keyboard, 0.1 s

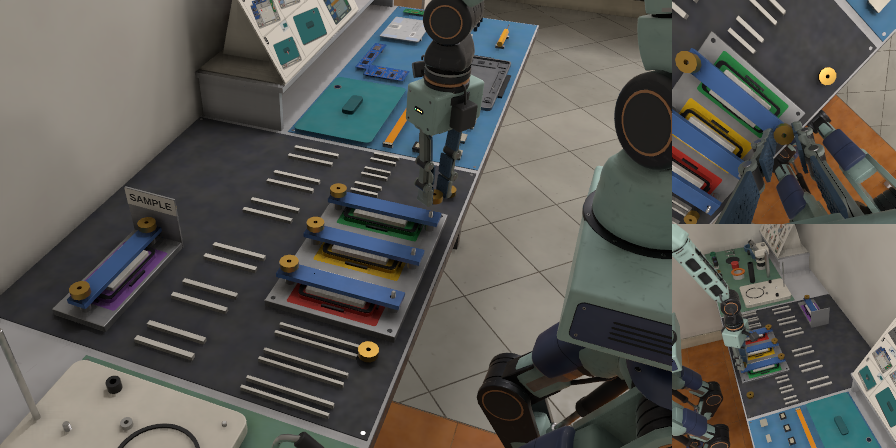R 155 609 869, 0 100 1, 82 -1 57, 26. Base. Camera 1477, 0 62 79, 100 0 0

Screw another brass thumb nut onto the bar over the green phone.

> a1 s3 q3 x8
